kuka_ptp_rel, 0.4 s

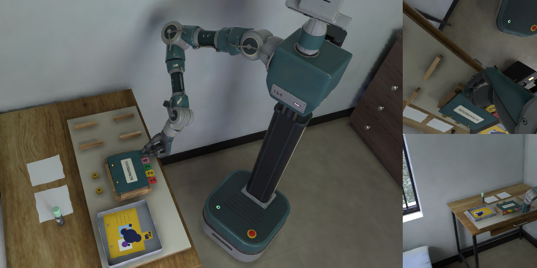R joints 21 72 -64 118 17 -61 -87, 426 -351 809, 83 -40 -38, -34 17 -93, 0, tips 14 43 124, 23 54 125, 5 55 125, -10 43 56, -22 42 51. Torso joints 743. Base. Camera 1039 298 2010, -54 -35 -77, -64 76 10

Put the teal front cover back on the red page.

GRIP(2.3)
SET_thumb({thumb_x -4.8, thumb_y -32.9, thumb_z 16.7})
SET_index({index_x 2.1, index_y 21.3, index_z 8.9})
SET_middle({middle_x -0.1, middle_y 21.4, middle_z 11.1})
